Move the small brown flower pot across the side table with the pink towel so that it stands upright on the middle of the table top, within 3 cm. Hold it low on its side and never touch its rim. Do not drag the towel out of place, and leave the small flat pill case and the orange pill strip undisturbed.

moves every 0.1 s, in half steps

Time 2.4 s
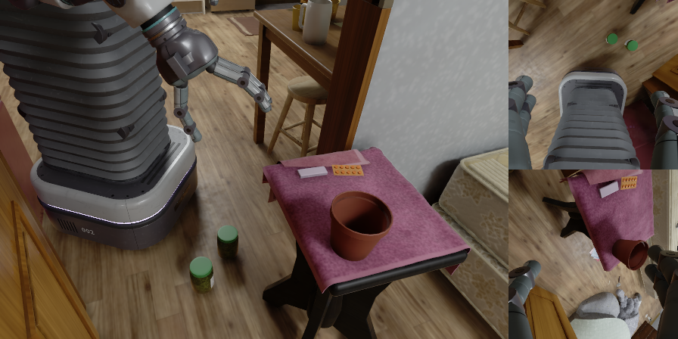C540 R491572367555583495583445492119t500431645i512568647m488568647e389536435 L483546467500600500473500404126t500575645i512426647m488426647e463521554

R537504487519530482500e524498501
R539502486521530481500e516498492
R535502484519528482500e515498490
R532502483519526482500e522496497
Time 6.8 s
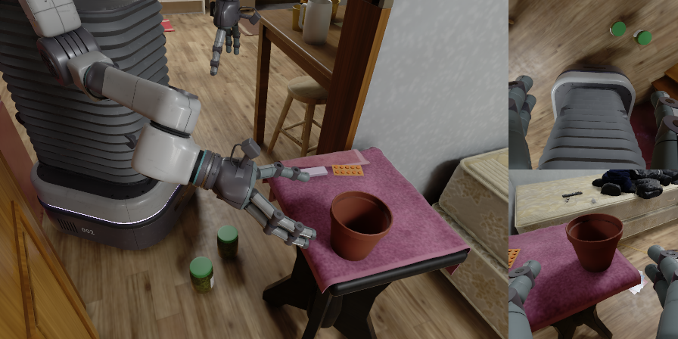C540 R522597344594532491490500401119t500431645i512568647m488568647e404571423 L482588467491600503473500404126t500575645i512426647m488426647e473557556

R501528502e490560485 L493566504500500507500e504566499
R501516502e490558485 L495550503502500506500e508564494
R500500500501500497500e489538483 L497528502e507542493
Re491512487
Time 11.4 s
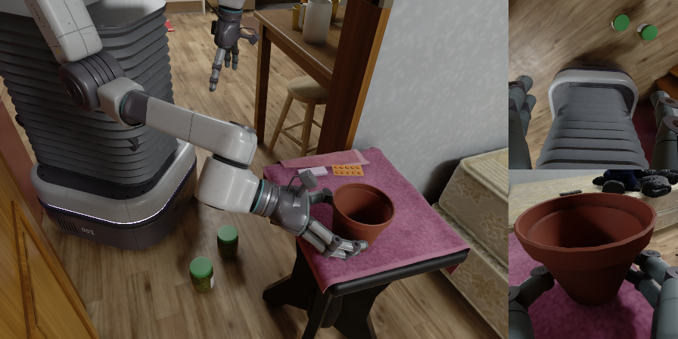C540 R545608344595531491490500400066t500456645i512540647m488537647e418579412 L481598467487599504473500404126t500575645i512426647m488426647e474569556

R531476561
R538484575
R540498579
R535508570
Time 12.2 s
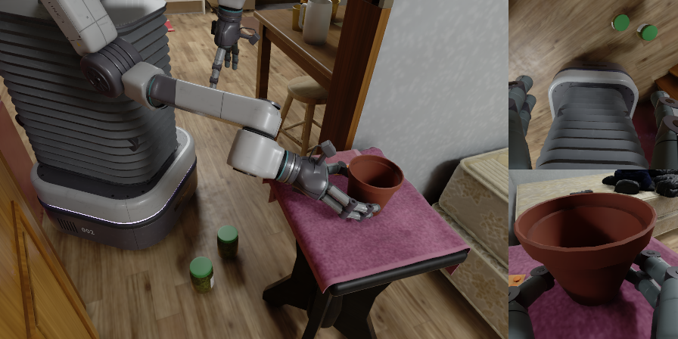C540 R556610364595531491490500400066t500456645i512540647m488537647e423577426 L481598467487599504473500404126t500575645i512426647m488426647e474569556

hold
hold
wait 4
R497494499
hold
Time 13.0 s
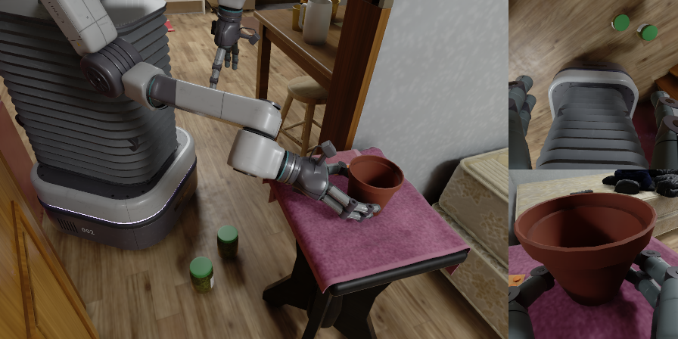C540 R556610364595531491490500400066t500456645i512540647m488537647e424577426 L481598468487599504473500404126t500575645i512426647m488426647e474569556

hold
hold
R500500500
R500504500
R498504501
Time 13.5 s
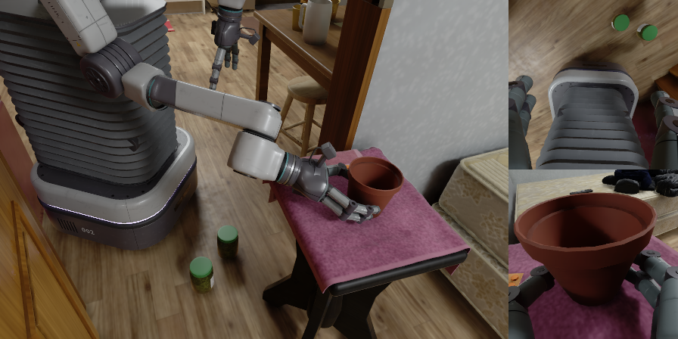C540 R556611364595531491490500400066t500456645i512540647m488537647e424577426 L481598468487599504473500404126t500575645i512426647m488426647e474569556

R498504501
R498504501
R498502501
hold
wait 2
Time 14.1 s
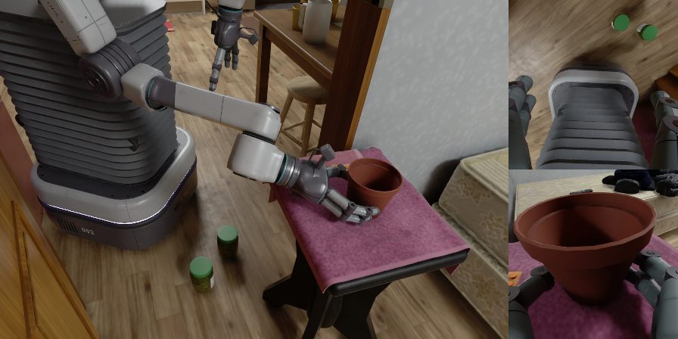C540 R556611364595531491490500400066t500456645i512540647m488537646e423577425 L481598468487599504473500404126t500575645i512426647m488426647e474569556

Re496502483
Re487506473
Rt500507500i500495500m500495500
Rt500501500i500499500m500499500e493502483
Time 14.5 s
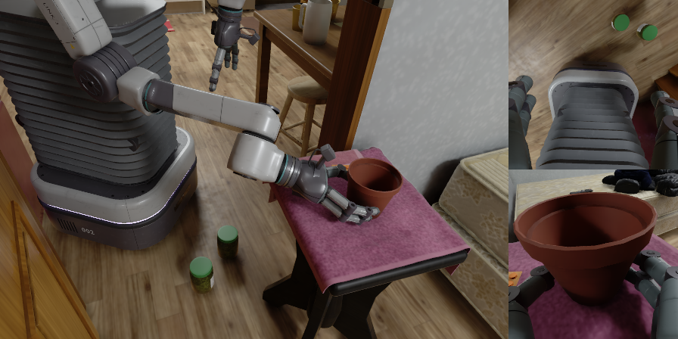C540 R556611364595531491490500400066t500456645i512540647m488537646e421578422 L481598468487599504473500404126t500575645i512426647m488426647e474569556

Rt500499500i500501500m500501500
Rt500498500i500502500m500501500
Rt500498500i500502500m500502500
R497498502t500497500i500503500m500503500
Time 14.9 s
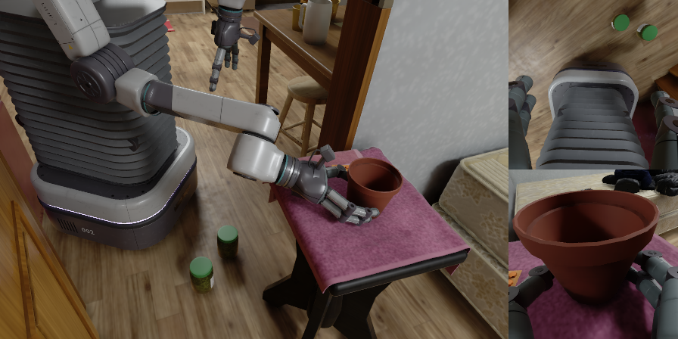C540 R556612364595531491490500400070t500454645i512542647m488539647e420578421 L481598467487599504473500404126t500575645i512426647m488426647e474569556

R492492503t500493500i500508500m500511500
R482488502t500488500i500513500m500516500
R469482504t500485500i500517500m500519500
R453474505t500482500i500518500m500518500
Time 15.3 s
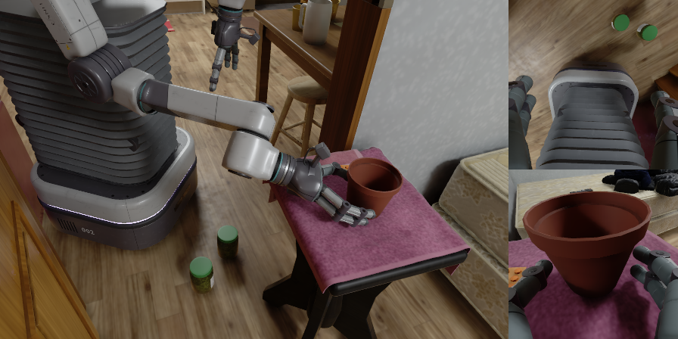C540 R553610365595531491490500400094t500443646i512554647m488553647e417579422 L481598468487599504473500404126t500575645i512426647m488426647e474569556

R440458507t500489500m500514499e442512507
R430440506t500493500e434512506
R435432507m500504500
R454436507t500499500
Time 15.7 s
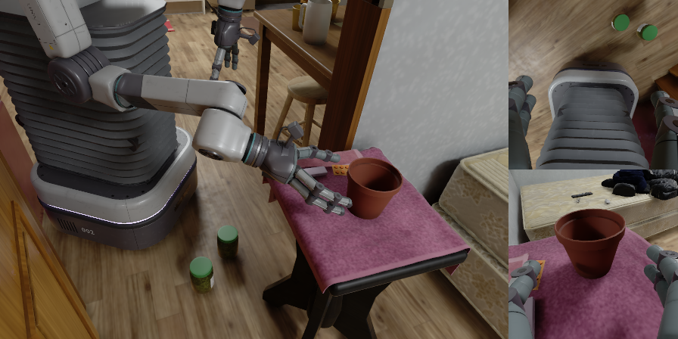C540 R539600366595531490490500400119t500431646i512566647m488567646e405581426 L481598467487599504473500404126t500575645i512426647m488426647e474569556

R472454504t500501500
R488476503
hold
R500496500
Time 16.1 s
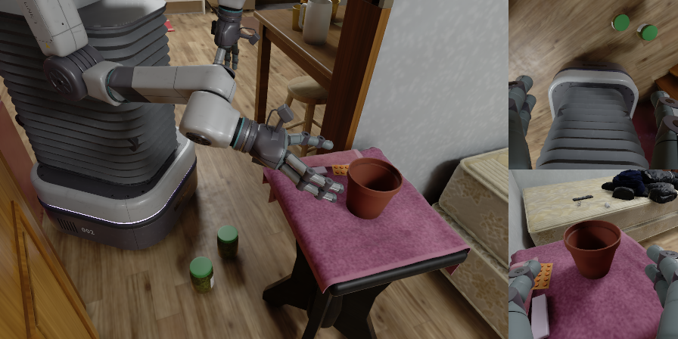C540 R536594366595531491490500400119t500431646i512567647m488568647e402581428 L481598468487599504473500404126t500575645i512426647m488426647e474569556

hold
hold
hold
hold
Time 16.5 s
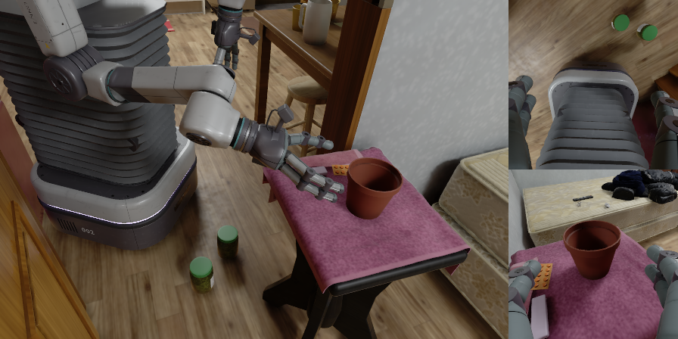C540 R536594366595531491490500400118t500431646i512567647m488568647e402581428 L481598467487599504473500404126t500575645i512426647m488426647e474569556

hold
hold
hold
hold
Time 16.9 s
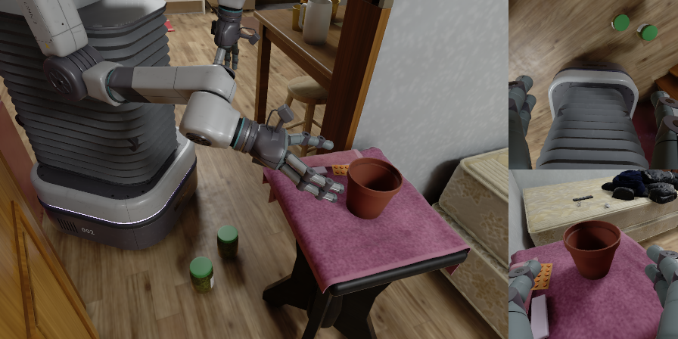C540 R536594366595531491490500400118t500431646i512567647m488568647e402581428 L481598467487599504473500404126t500575645i512426647m488426647e474569556

done
